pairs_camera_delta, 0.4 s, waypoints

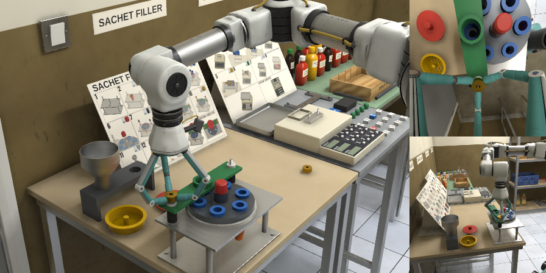R -72 153 1137, 1 90 44, 23 42 -88, 22, tips 0 -16 166, 16 9 166, -15 9 166. Base. Camera 776, -1 -90 -44

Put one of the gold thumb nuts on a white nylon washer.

position x=+0 y=+0 z=+0 rotation rx=+0.4 ry=+45.0 rz=+22.1 grip=-15 thumb thumb_x=+0 thumb_y=+6 thumb_z=-3 index index_x=-9 index_y=-6 index_z=-5 middle middle_x=+8 middle_y=-6 middle_z=-4 | base forward=+0 left=+0 turn_left=+0.0
